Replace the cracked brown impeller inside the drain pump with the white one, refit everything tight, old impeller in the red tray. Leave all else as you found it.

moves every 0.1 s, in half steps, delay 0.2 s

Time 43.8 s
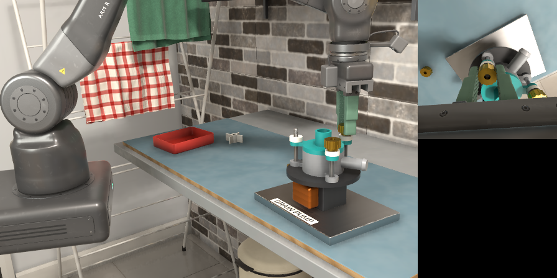C517 R559564456500600500519500402024e480459475

R496500500500386500500
R496500500500386500500
R496500500500386500500
R498498500500386500500
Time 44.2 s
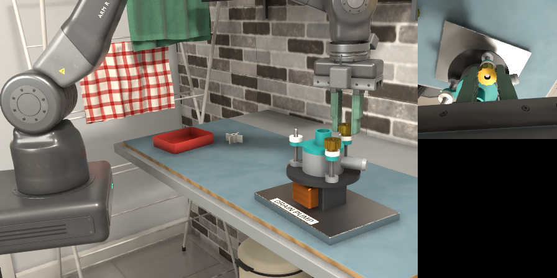C517 R559564456500600500586500449024e480459475

R498498500500386500500
R498498500500386500500
R498498500500386500500
R498498500500386500500
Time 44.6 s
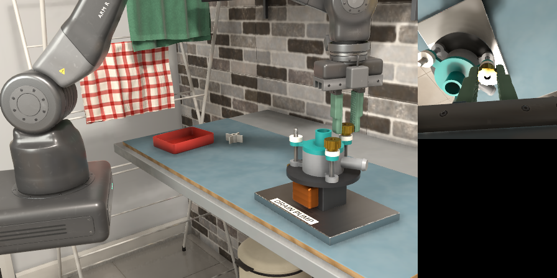C517 R559564456500600500596500529024e480459475

R498498500500388500500
R498498500500394500510
R498498500500432500509
hold
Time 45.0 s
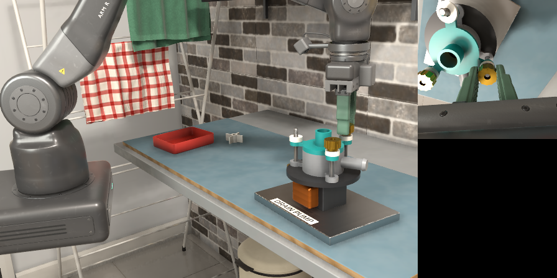C517 R558564456500600500543500590024e480459475

R498500500500496500500
R498500500500508500500
R498498500500546500500
R498498500500588500500
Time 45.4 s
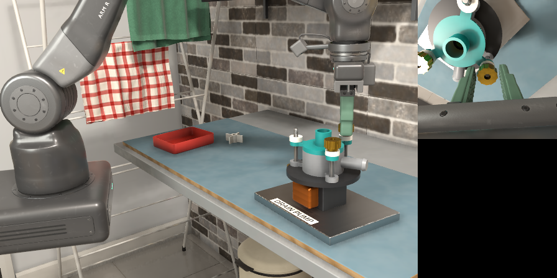C517 R558564456500600500524500597033e480459475

R498498500500610500500
R498498502500614500500
R498498502500614500500
R498498500500614500500
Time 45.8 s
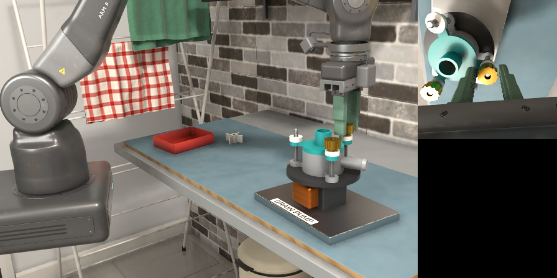C517 R559564456499600500577500563033e480459475

R498498500500614500500
R498498500500614500500
R498500502500614500500
R498500500500612500500
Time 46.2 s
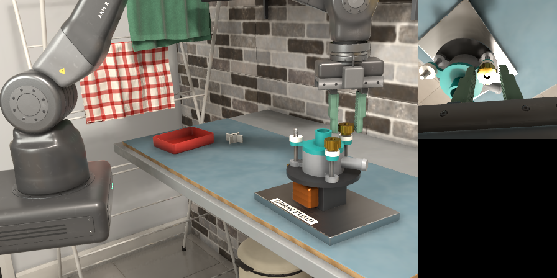C517 R559564456500600501599500485033e480459474

R498498500500612500500
R498498500500614500500
R498498502500614500500
R498498502500614500500
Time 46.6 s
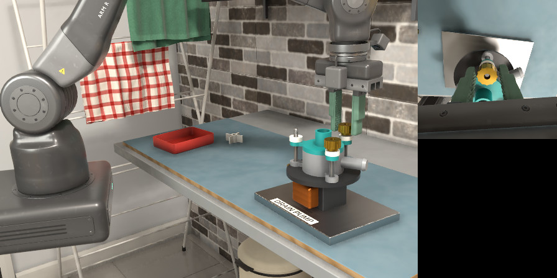C517 R559564456500600501555500417033e480459474

R498498500500614500500
R498498500500614500500
R498498500500614500500
R498498500500614500500
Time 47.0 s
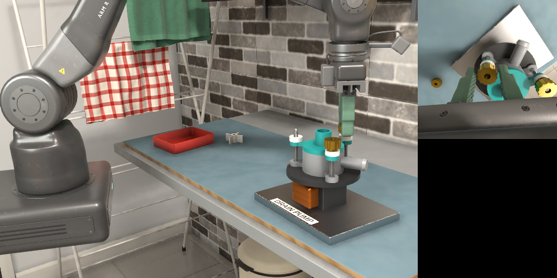C517 R558564456500600500475500403033e480459475

R498498500500612500500
R498500500500612500500
R498500502500614500500
R498498502500614500500
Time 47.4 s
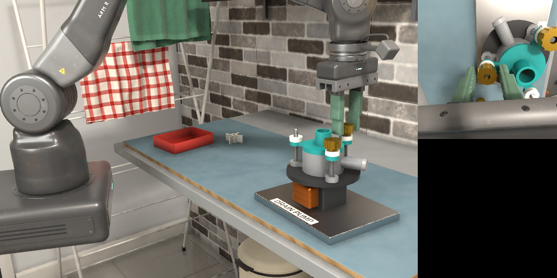C517 R558564456500600500412500453033e480459475

R498498500500614500500
R498498500500614500500
R498498500500614500500
R498498500500614500500
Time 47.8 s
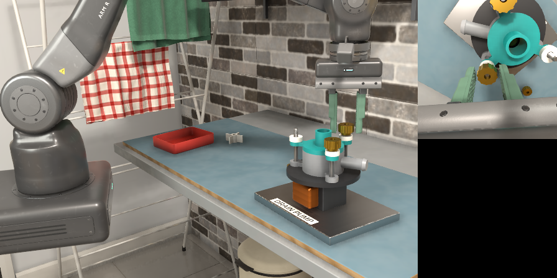C517 R559564456500600500406500534033e480459475

R498498500500614500500
R498498500500606500500
R498498502500566498500
R498500502500524498500
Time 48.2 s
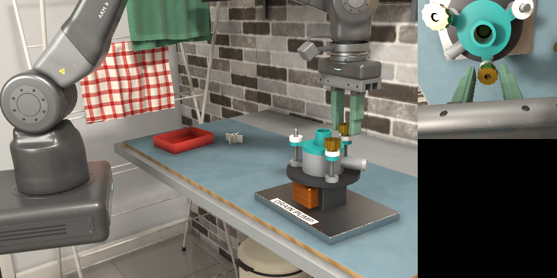C517 R559564456499600500462500593033e480459475

R496498500500504500500
R498498500500500500467
hold
hold
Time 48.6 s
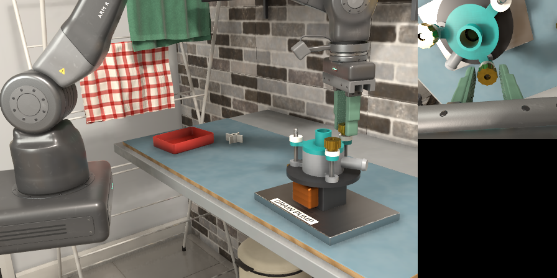C517 R558564456500600500482500598033e480459474

hold
hold
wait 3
R498498500500454500500
R498498500500406500500
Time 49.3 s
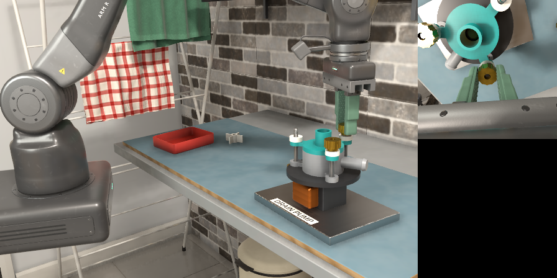C517 R559564456500600500481500598024e480459474

R498498500500388500500
R498498500500388500500
R498498500500386500500
R498498500500386498500
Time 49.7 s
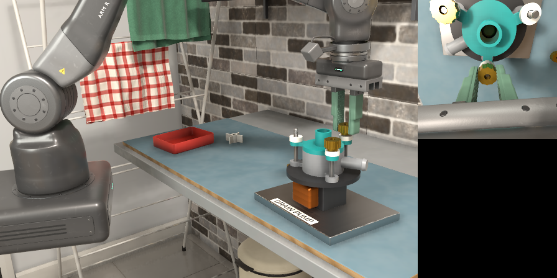C517 R559564456500600500434500575024e480459474

R498498500500386498500
R498498500500386500500
R498498500500386500500
R498498500500386500500
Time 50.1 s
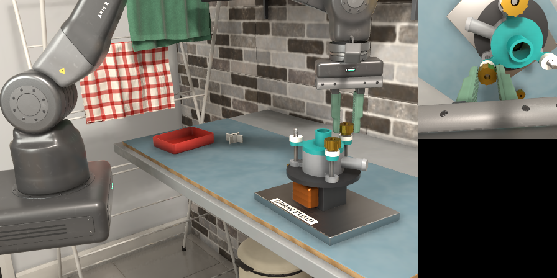C517 R559564456500600500400500501024e480459474

R498498500500386498500
R498498500500386498500
R498498500500386498500
R498498500500386498500
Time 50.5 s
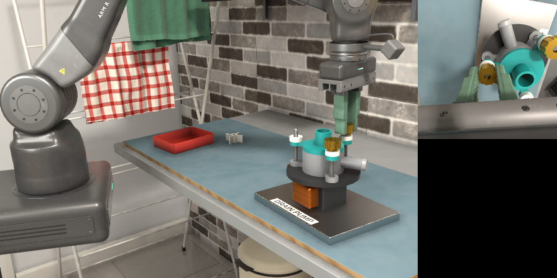C517 R559564456500600500432500426024e480459474

R498498500500388500500
R498498500500388500500
R498498500500386500500
R498498500500386500500
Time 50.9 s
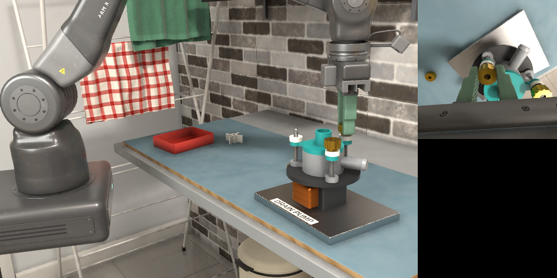C517 R559563456500600500509500400024e480459475

R498498500500386500500
R498498500500386500500
R498498500500386500500
R498498500500386500500
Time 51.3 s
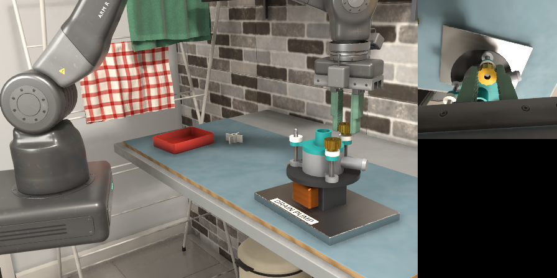C517 R559563456500600500580500440024e480459475

R498498500500386500500
R498498500502386500500
R498498500502386500500
R498498500500386500500
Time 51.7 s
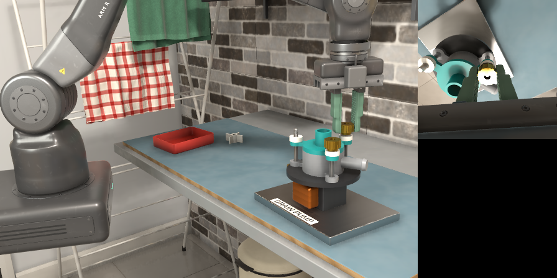C517 R559563456500600500598500519024e480459475

R498498500500386500500
R498498500500394500510
R498498500500434500509
R498498500500474500500
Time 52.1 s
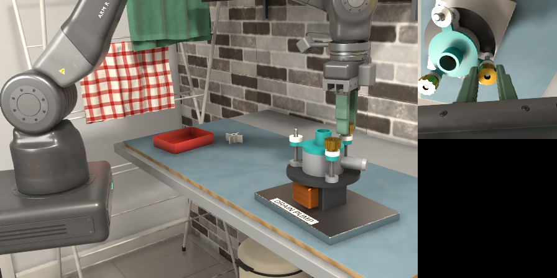C517 R559563456499600500552500586024e480459475

hold
hold
hold
R498500500500508500500
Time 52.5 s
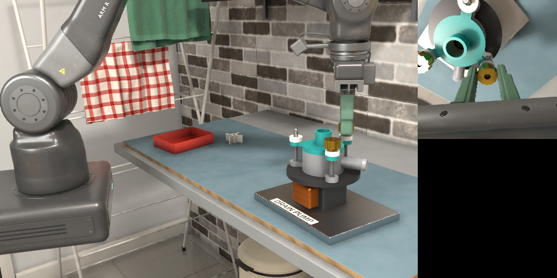C517 R559563456499600500524500597033e480459475

R498500500500546500500
R498498502500588498500
R498498502500608498500
R498498502500610500500
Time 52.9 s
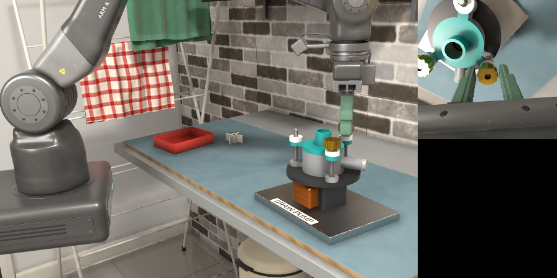C517 R559563456499600500537500593033e480459475

R498498500500610500500
R498498500500612500500
R498498500500612500500
R498498500500610500500
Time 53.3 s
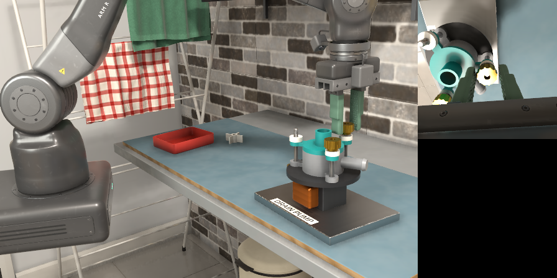C517 R559563456500600500592500539033e480459475

R498498500500610500500
R498498500500612500500
R498498500500612500500
R498500502500612500500
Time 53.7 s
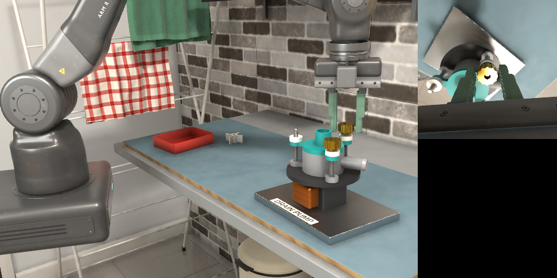C517 R559563456500600500591500459033e480459475

R498500502500610500500
R498498500500610500500
R498498500500612500500
R498498500500612500500
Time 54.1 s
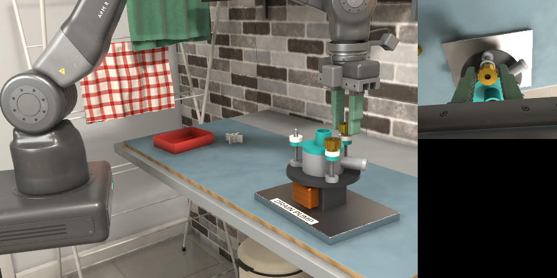C517 R559564456500600500532500405033e480459475

R498498500500610500500
R498498500500610500500
R498498500500612500500
R498498502500612500500
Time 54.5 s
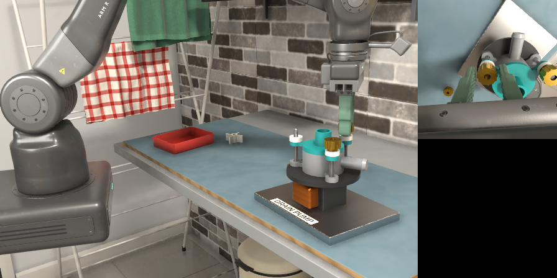C517 R559563456500600500453500412033e480459475

R498498502500610500500
R496500500500610498500
R496500500500612498500
R498498500500612500500
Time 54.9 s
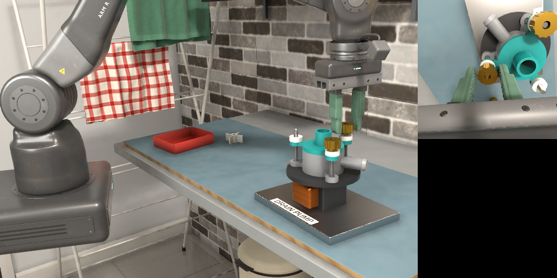C517 R559563456499600500404499474033e480459475

R500498500500612500500
R498498500500610500500
R496498502500610500500
R498498502500604500500
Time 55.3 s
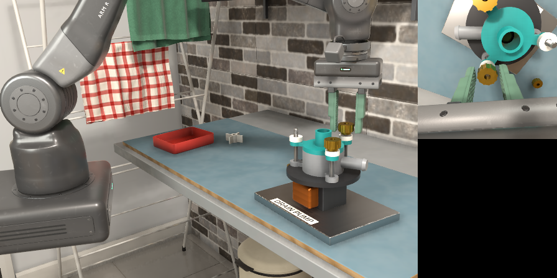C517 R559563456500600500415500553033e480459475

R498498500500566500500
R498498500500524500500
hold
R498498502500500500467
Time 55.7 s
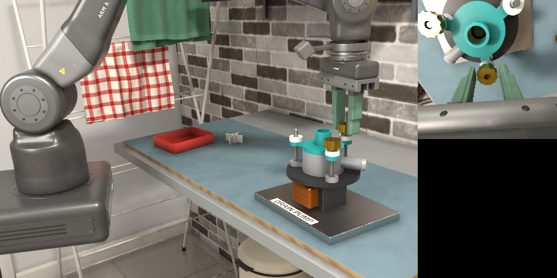C517 R558563456499600500467500595033e480459475

hold
hold
hold
R498500500
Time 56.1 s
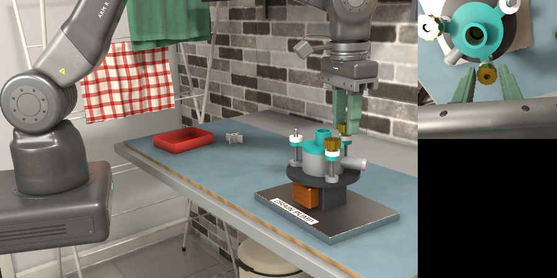C517 R558563456499600500469500595026e480459475

hold
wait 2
R498500500500458498500
R498500500500414498500
R498500500500396500500
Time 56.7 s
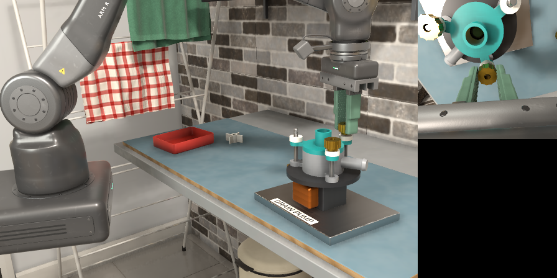C517 R558563456499600500466500594024e480459475

R498498500500396500500
R498500500500394500500
R498500500500394500500
R498500502500396500500
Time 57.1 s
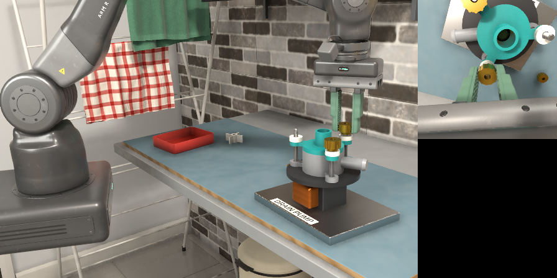C517 R559563456500600500411500546024e480459475

R498500502500396500500
R498500502500394500500
R498500500500394500500
R498500500500394500500
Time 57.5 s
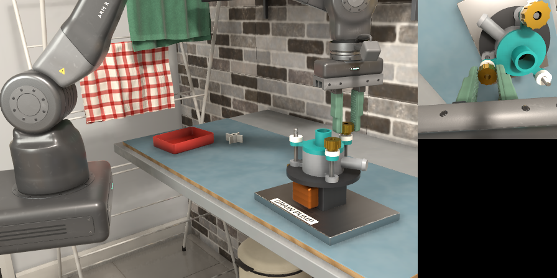C517 R559563456500600500404500471024e480459475

R498498500500396500500
R498500500500396500500
R496500500500396500500
R496500500500394500500
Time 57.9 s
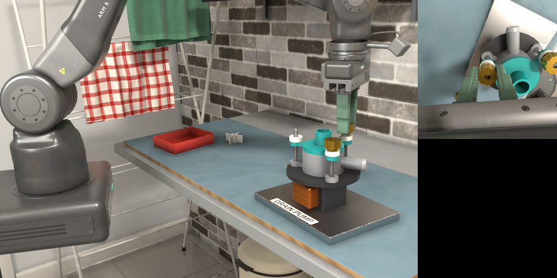C517 R559563456500600500452500412024e480459475

R496500500500394500500
R496500500502394500500
R496500500502396500500
R498500500500396500500
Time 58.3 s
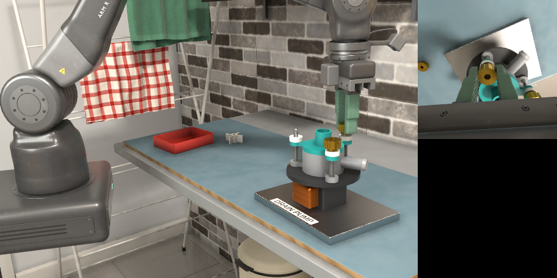C517 R559563456500600500527500404024e480459475

R498500500500396500500
R498500500500394500500
R498498500500402500500
R498496502500438500500
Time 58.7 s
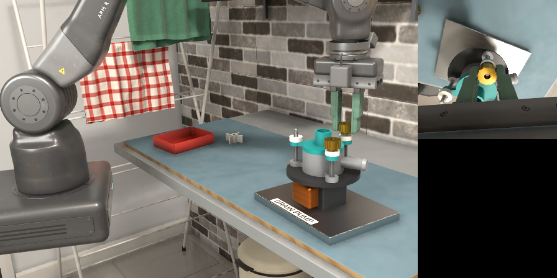C517 R558563456500600500586500450024e480459474

R498492502500476500500
hold
R498494500
hold
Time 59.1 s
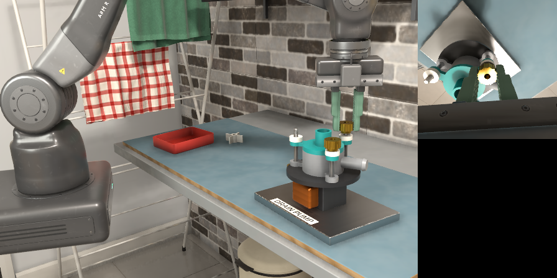C517 R558562456499600500599501485024e480459475

hold
R498484500500510498500
R496472502500518498500
R480464515500526500500
R461468529500532500500
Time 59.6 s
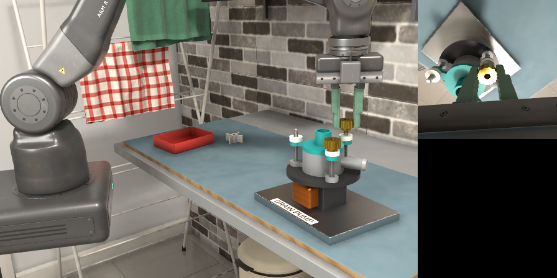C517 R559560456500600500598500481024e479458475

R441478544500536500500
R431492552500538500500
R433506556500538502500
R437518556500536502500
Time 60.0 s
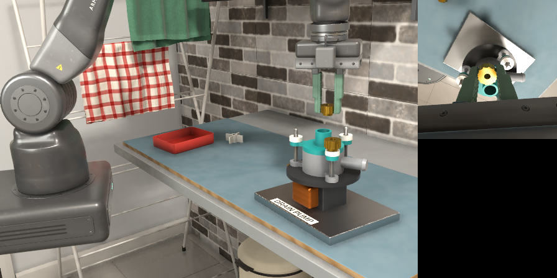C517 R550555463500600500591500458024e471452477

R449532553500536500500
R459546551500538500500
R469560551502538500500
R475570551502538500500
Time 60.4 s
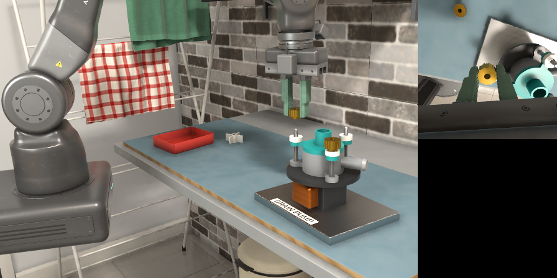C517 R538560475500600500576500435024e463448482

R479574549500536500500
R481574547500536500500
R483576540500538500500
R485578532500538500500
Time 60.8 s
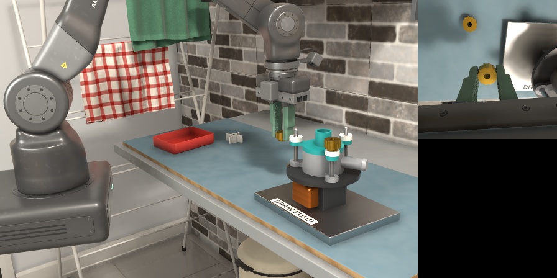C517 R533576485500600500555500417024e467451487

R490574518502534500500
R494566506502528498500
R498548500500518498500
R498528500500508500514
